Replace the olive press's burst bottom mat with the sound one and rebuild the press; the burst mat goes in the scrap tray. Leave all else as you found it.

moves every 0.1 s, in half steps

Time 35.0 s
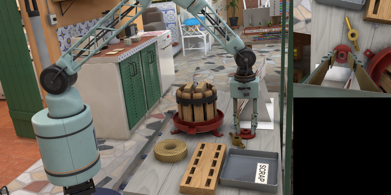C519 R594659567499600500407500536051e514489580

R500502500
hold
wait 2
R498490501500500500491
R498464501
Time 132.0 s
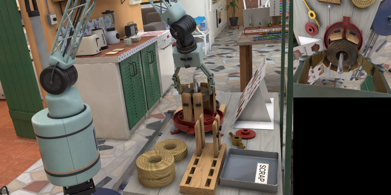C519 R543613597512594531407500536137e462440585

R502388499
R501392502
R503398501
R504418498
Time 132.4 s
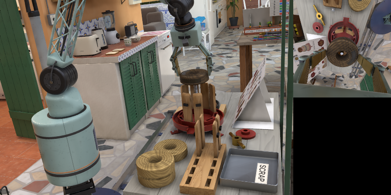C519 R543590597513594531407501536137e446432589

R503440492503502501500
R511464466502510499500
R518480439502518499500
R524494416502524499500
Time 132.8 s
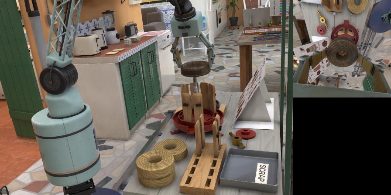C519 R545581590515594531410500543137e442430587

R528502401500528500500
R530510395497530499500
R530514395497530499500
R529518398497530499500
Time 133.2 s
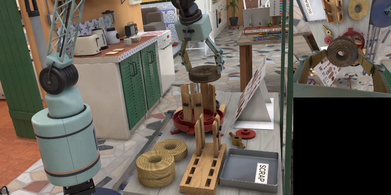C519 R552583568520594528421498562137e446433577

R529522398495530498500
R528524399495530498500
R528528401497530499500
R528530401497528499500
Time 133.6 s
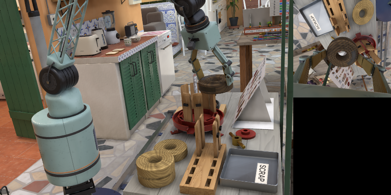C519 R558589545526594523437498578137e452438567

R528536401496528500500
R527538403495530498500
R528544405496528497500
R525548407496528497500
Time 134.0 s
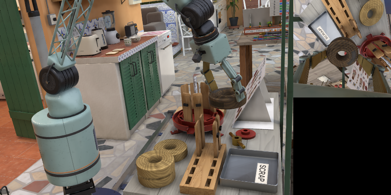C519 R565598524530594517455498589137e460445556

R525554411496526497500
R524558416495524498500
R524566420496524500500
R521574428497522499500
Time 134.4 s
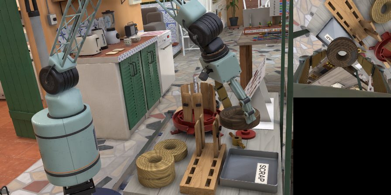C519 R570612505532594511473498596137e469455545

R517580437496518497500
R514584454496514497500
R510584469496512497500
R503566483
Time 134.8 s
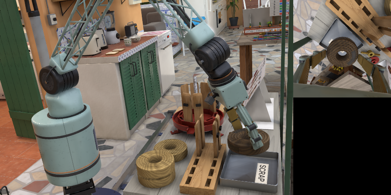C519 R574631494534594507484499599137e478467535

R499542494
R500520500498500501500
R501504502
hold
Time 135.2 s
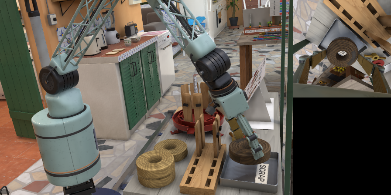C519 R574638493534594506484500599137e480471534

hold
hold
hold
R502516499
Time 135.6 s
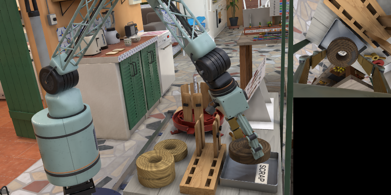C519 R574638493534594505484500599137e480471534

R504538498
R504554500
R500552500
R498542501
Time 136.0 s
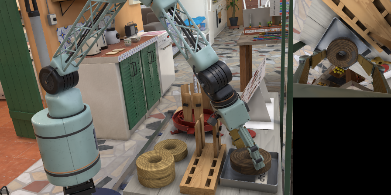C519 R575650493534594506484500599137e485477531

R498530501
R498522501
R499520498
R500512500
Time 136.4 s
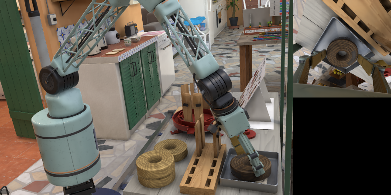C519 R575655493534594505484500599137e488481529

hold
hold
hold
R500498500
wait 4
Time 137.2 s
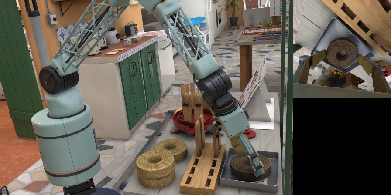C519 R575655493534594505484500599137e488481529

hold
hold
hold
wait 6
R500500500500500500525
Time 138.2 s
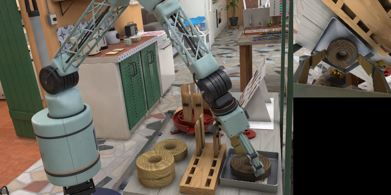C519 R575655493534594505484500599137e488481529

hold
hold
hold
R500500500
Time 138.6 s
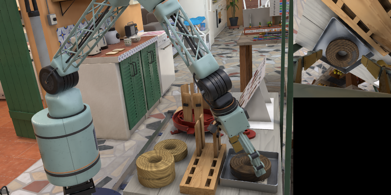C519 R575655493534594505484500599162e488481529

hold
R500494500500500500504
R500470500
R500442500
R495410503
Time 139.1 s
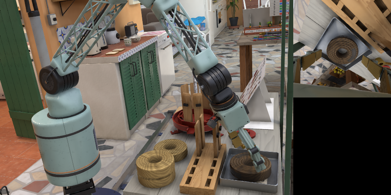C519 R575648493534594505484500599166e485477531

R490390507500496500500
R478382515501492502500
R468388522501490502500
R455396530501486502500
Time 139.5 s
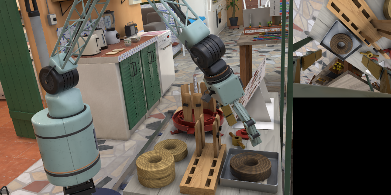C519 R570624496534594506480501598166e472461539

R442402541501480502500
R430418548504476503500
R419434558504472503500
R408456563504470503500
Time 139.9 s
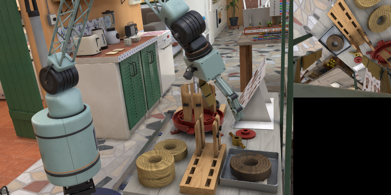C519 R555605506534594511464502593166e456446548

R402472568504468505500
R400492569504468505500
R400512569504466505500
R402530568503466505500
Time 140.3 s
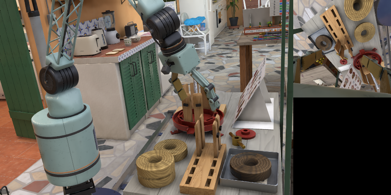C519 R533602521530594518443503582166e443437555

R404544565503468505500
R412560561505470506500
R418574556505474506500
R430590548503478505500
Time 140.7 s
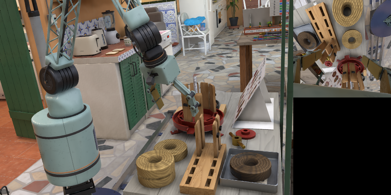C519 R513614533525594524427502568166e441437554

R442598541502480504500
R460600528502486504500
R473590517502492504500
R486568509
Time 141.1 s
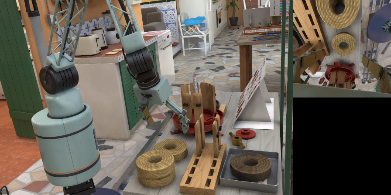C519 R504635540522594528420501560166e452446544

R493544503499498503500
R496520502
hold
hold
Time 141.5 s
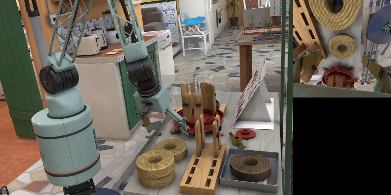C519 R503641540521594528419500559166e457450541

hold
hold
R502524499
R503548501
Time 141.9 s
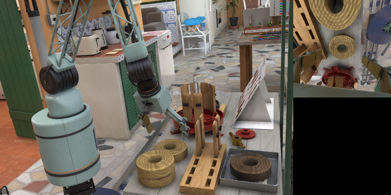C519 R503643540520594527419500559166e458451540

R503558501
R500550500
R501540497
R499528498
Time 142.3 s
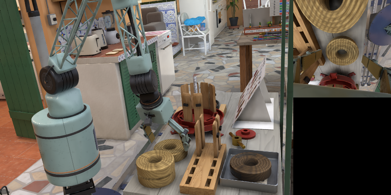C519 R504655540520594528419500559166e466460533

R498512501
hold
R500500500
hold
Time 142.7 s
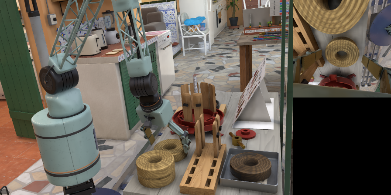C519 R503656540520594527419500559166e468461532

hold
R500500500500500500462
hold
hold
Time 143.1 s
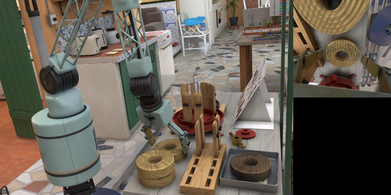C519 R503656540520594527419500559153e468461532

hold
hold
hold
hold
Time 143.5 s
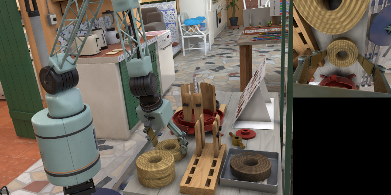C519 R503656540520594527419500559138e467461532

hold
hold
hold
R501494502
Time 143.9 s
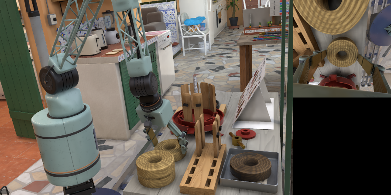C519 R503656540520594527419500559137e467461532

R503484501
R501462502
R500440500
R501412502
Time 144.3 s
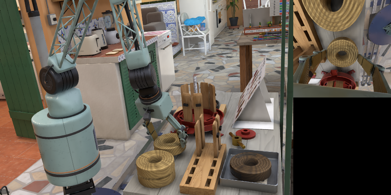C519 R504646540520594527419500559137e462455537

R504396505
R508390512501498502500
R515392517500496500500
R518396525502496499500
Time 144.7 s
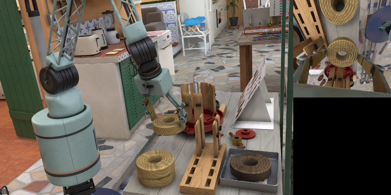C519 R506623544519594527418500558137e447440552

R523398531504496498500
R529402539504494498500
R535404547502492499500
R540412556502492499500
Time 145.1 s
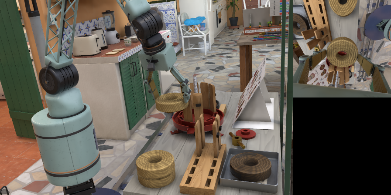C519 R512602553517595527416500554137e435431567

R543420559504492498500
R548428566505492496500
R551436571505490496500
R558444577503490496500
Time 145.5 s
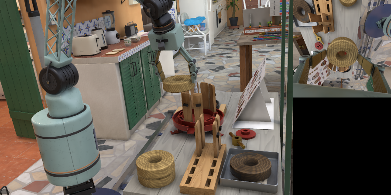C519 R523587568515595528412500548137e431427579

R560452580504490498500
R561464584505488497500
R561474584507488497500
R559486583506490495500
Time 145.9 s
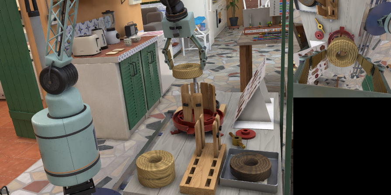C519 R536580586512595529409499541137e435427586

R555498576505490496500
R542510556
R524518533505496497500
R510510513505498496500
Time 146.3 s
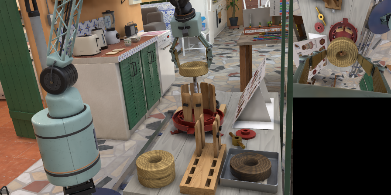C519 R543583597511594531407499536137e442430590

hold
hold
hold
hold
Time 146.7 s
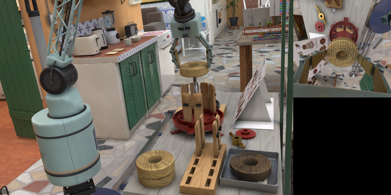C519 R543583597512594531407500536137e442430589

R498524501
R498552501
R500574500
R499576498
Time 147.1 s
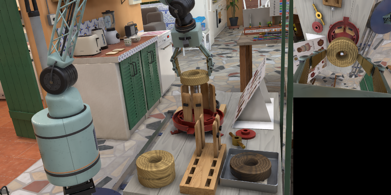C519 R543596597512594532407500536137e449433588

R499580498
R499578498
R499580498
R499580498
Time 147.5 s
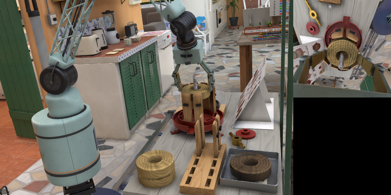C519 R543615597512594532407500536137e461440585

R499578498
R500576500
R498572501
R497564499
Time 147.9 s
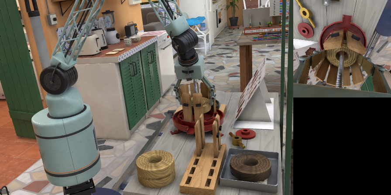C519 R543632597512594532407500536137e475448583

R499548498
R499532498
R498526501
R500524500
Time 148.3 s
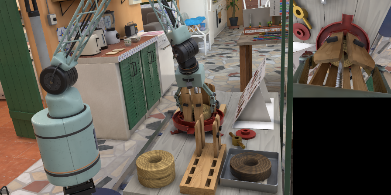C519 R543640597512594532407500536137e482454581

R500524500
R497520499
R497510499
hold
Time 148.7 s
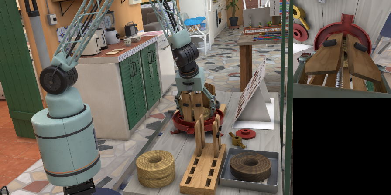C519 R543644597513594532407500536137e485457580

hold
hold
R501506502498500501525
R501506502500500500500
